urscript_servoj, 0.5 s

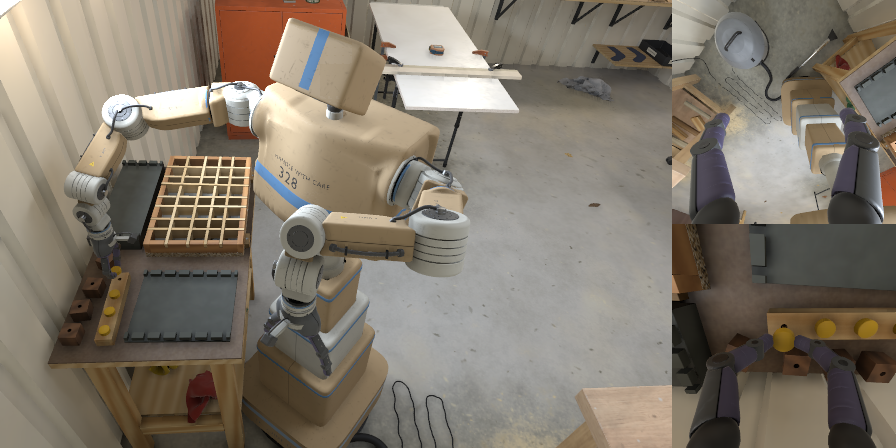R joints 85 48 -120 71 -57 7 76, 408 -455 78, 0 0 -100, 77 64 0, 21, tips 0 -20 145, 0 18 146. L joints 119 24 -107 96 -83 25 -110, 404 211 336, 0 0 -100, 0 -100 0, 126, tips 0 75 146, 0 -74 147. Torso joints 627. Base. Camera 779 495 1137, -62 -37 -69, -58 81 8
servoj([1.4900, 0.8445, -2.0909, 1.2444, -0.9894, 0.1200, 1.3294]) # right
rq_move(212) # right
set_thumb([0.000, -0.020, 0.145]) # right
set_index([0.000, 0.018, 0.146]) # right
servoj([2.0744, 0.4180, -1.8628, 1.6738, -1.4462, 0.4421, -1.9254]) # left
rq_move(0) # left
set_thumb([0.000, 0.075, 0.146]) # left
set_index([0.000, -0.074, 0.147]) # left
set_torso([0.627])
set_base([0.000, 0.000, 0.0000])

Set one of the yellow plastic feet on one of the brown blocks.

servoj([1.5812, 0.9463, -2.1629, 1.1434, -1.0239, 0.2353, 1.1396]) # right
rq_move(241) # right
set_thumb([0.000, -0.007, 0.141]) # right
set_index([0.000, 0.001, 0.139]) # right
servoj([2.0692, 0.4186, -1.8642, 1.6746, -1.4425, 0.4371, -1.9241]) # left
set_torso([0.629])
set_base([0.000, 0.000, -0.0001])
